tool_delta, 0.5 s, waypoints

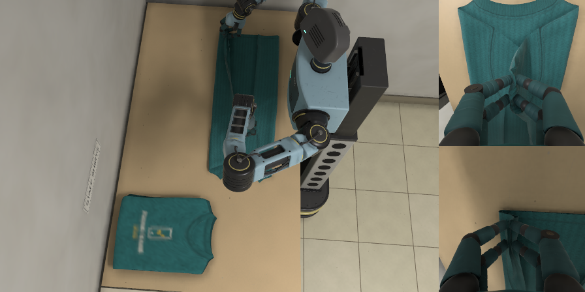R 60 1603 1211, -30 95 2, 95 30 -9, 3, tips 19 -13 129, 19 6 127, -19 7 128, -19 -12 130. L 115 1552 709, 7 100 -1, -99 7 8, 1, tips 19 11 128, 19 -6 127, -19 -7 128, -19 9 128. Base. Camera 1651, 1 92 38, 100 -1 0

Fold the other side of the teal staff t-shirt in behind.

R500508509505500500497t500521489i500474483m500473482r500533479 L500486538501500500499t500482491i500526483m500528482r500471481 B500500500
